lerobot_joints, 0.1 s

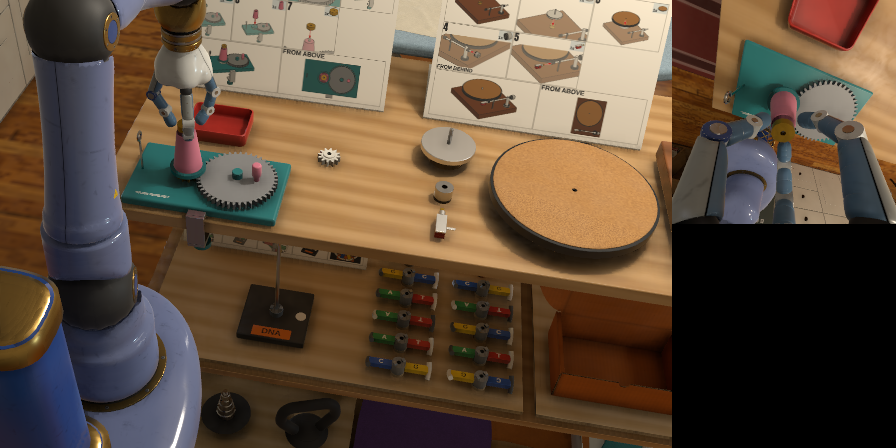R joints -13 8 -17 108 2 66 95, 419 -14 130, -1 0 -100, -17 -99 0, 36, tips 0 -26 147, 23 13 146, -22 13 146. Torso joints 446. Base. Camera -631 -345 966, 72 5 -69, 14 -99 8
{"j1.pos": -13.2, "j2.pos": 7.7, "j3.pos": -16.8, "j4.pos": 108.1, "j5.pos": 2.5, "j6.pos": 66.1, "j7.pos": 95.1, "grip.pos": 25, "thumb_x.pos": 0.0, "thumb_y.pos": -25.6, "thumb_z.pos": 146.8, "index_x.pos": 22.6, "index_y.pos": 13.1, "index_z.pos": 146.2, "middle_x.pos": -22.3, "middle_y.pos": 13.3, "middle_z.pos": 146.4, "t1.pos": 445.5, "forward.pos": 0.0, "left.pos": 0.0, "turn_left.pos": 0.0}

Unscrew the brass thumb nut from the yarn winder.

{"j1.pos": -13.8, "j2.pos": 7.8, "j3.pos": -17.6, "j4.pos": 108.1, "j5.pos": 2.9, "j6.pos": 66.2, "j7.pos": 122.1, "grip.pos": 25, "thumb_x.pos": 0.0, "thumb_y.pos": -25.6, "thumb_z.pos": 146.8, "index_x.pos": 22.5, "index_y.pos": 13.2, "index_z.pos": 146.2, "middle_x.pos": -23.2, "middle_y.pos": 12.7, "middle_z.pos": 146.8, "t1.pos": 445.5, "forward.pos": 0.0, "left.pos": 0.0, "turn_left.pos": 0.0}
